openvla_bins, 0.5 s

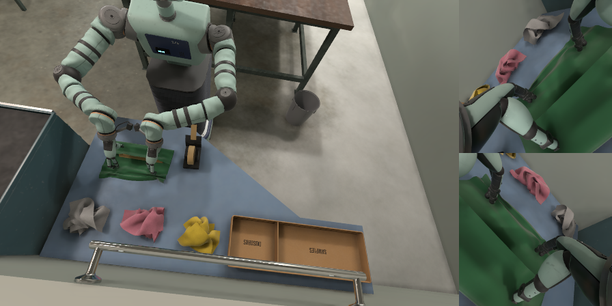R -474 13 889, -10 28 96, -13 95 -29, 79, tips 12 -6 105, 17 85 106, 3 87 105. L -321 37 896, -9 28 96, 13 -95 29, 79, tips 13 6 104, 18 -85 106, 4 -87 105. Base. Camera 875, 11 -43 -90

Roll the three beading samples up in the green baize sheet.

128 129 122 160 134 130 233 128 131 129 128 127 129 129 125 128 129 129 122 160 133 131 228 128 125 129 128 129 129 128 132 128 128 128 128
